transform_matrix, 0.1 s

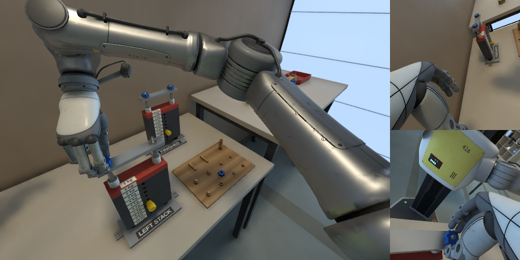R 431 134 302, 0 1 -100, -100 0 0, 29, tips 15 27 135, 25 72 135, 7 74 135, -11 44 71. L 535 419 372, -1 0 -100, -91 42 0, 62, tips 12 -12 134, 26 -90 135, 7 -90 135, -11 -43 71. Base. Head -11 36. Camera 141 -13 573, 79 -16 -59, -19 -98 0
right matrix: -0.003 -1.000 -0.002 0.431 -1.000 0.003 0.007 0.134 -0.007 0.002 -1.000 0.302; gripper: 0.029; thumb: 0.015 0.027 0.135; index: 0.025 0.072 0.135; middle: 0.007 0.074 0.135; ring: -0.011 0.044 0.071
left matrix: -0.423 -0.906 -0.007 0.535 -0.906 0.423 -0.004 0.419 0.007 0.005 -1.000 0.372; gripper: 0.062; thumb: 0.012 -0.012 0.134; index: 0.026 -0.090 0.135; middle: 0.007 -0.090 0.135; ring: -0.011 -0.043 0.071
base: 0.000 0.000 0.000
head: -0.191 0.625

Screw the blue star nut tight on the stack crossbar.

right matrix: -0.021 -1.000 -0.003 0.431 -1.000 0.021 0.006 0.133 -0.006 0.003 -1.000 0.302; gripper: 0.024; thumb: 0.015 0.028 0.135; index: 0.025 0.067 0.135; middle: 0.007 0.069 0.135; ring: -0.011 0.043 0.071
left matrix: -0.423 -0.906 -0.008 0.535 -0.906 0.423 -0.003 0.419 0.006 0.006 -1.000 0.372; gripper: 0.061; middle: 0.007 -0.091 0.135
